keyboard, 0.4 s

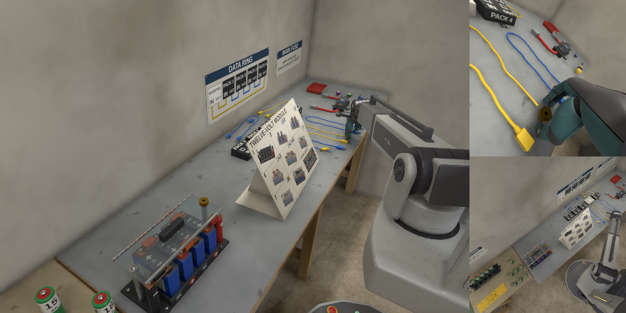R 555 745 1314, 0 100 0, 29 0 96, 44, tips 15 18 122, 24 77 123, 7 78 123, -8 31 78, -18 32 71. Base. Camera 762, 0 55 83, 100 0 0

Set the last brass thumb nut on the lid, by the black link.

> a1 f3 x7 thumb 1 5 0 index 0 -5 0 middle 0 -5 1
